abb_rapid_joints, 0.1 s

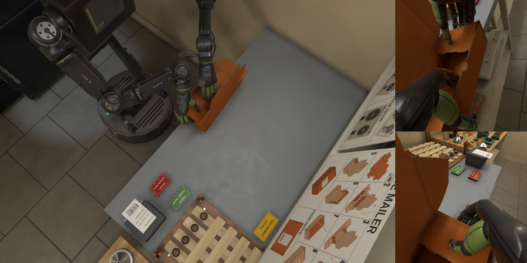R joints 48 4 -62 83 3 -110 142, 544 -40 873, 44 18 -88, 16 -98 -12, 43, tips 19 14 125, 21 72 125, 4 73 125, -12 74 121, -28 76 109. L joints 52 44 -74 101 53 -50 15, 475 123 819, -3 3 -100, -73 68 4, 94, tips 16 6 124, 21 -103 125, 4 -104 125, -13 -103 122, -28 -102 103. Torso joints 449. Base. Camera 802 -403 1982, -17 27 -95, 80 60 3
T_ROB_R: MoveAbsJ [47.5,4.1,-61.7,82.6,3.2,-110.4,141.8], vmax, fine, tool0;
T_ROB_R: g_MoveTo 43.1;
T_ROB_R: Set_thumb [18.8,14.5,124.8];
T_ROB_R: Set_index [21.0,72.2,125.2];
T_ROB_R: Set_middle [4.3,72.9,125.1];
T_ROB_R: Set_ring [-12.4,73.5,121.5];
T_ROB_R: Set_little [-27.6,75.6,109.4];
T_ROB_L: MoveAbsJ [51.5,43.8,-73.9,100.7,52.7,-49.9,15.1], vmax, fine, tool0;
T_ROB_L: g_MoveTo 94.3;
T_ROB_L: Set_thumb [15.9,5.6,123.8];
T_ROB_L: Set_index [21.1,-103.2,124.9];
T_ROB_L: Set_middle [3.9,-104.1,125.0];
T_ROB_L: Set_ring [-12.8,-103.5,121.9];
T_ROB_L: Set_little [-27.9,-101.9,103.5];
Set_torso [448.6];
Set_base [0.0,0.0,0.0];

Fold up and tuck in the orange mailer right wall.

T_ROB_R: MoveAbsJ [47.6,3.5,-61.9,81.6,2.9,-110.5,141.8], vmax, fine, tool0;
T_ROB_R: g_MoveTo 1.8;
T_ROB_R: Set_thumb [17.7,45.4,116.8];
T_ROB_R: Set_index [21.0,56.9,121.3];
T_ROB_R: Set_middle [4.3,63.5,122.1];
T_ROB_R: Set_ring [-12.4,69.8,121.5];
T_ROB_R: Set_little [-27.6,71.4,109.4];
T_ROB_L: MoveAbsJ [51.8,42.6,-75.1,98.3,54.5,-51.9,13.9], vmax, fine, tool0;
T_ROB_L: g_MoveTo 91.7;
T_ROB_L: Set_thumb [15.7,5.4,123.8];
T_ROB_L: Set_index [21.4,-103.1,124.9];
T_ROB_L: Set_middle [4.6,-99.7,127.2];
T_ROB_L: Set_ring [-12.7,-103.6,121.9];
T_ROB_L: Set_little [-27.9,-102.0,103.4];
Set_base [-0.1,0.0,0.0];
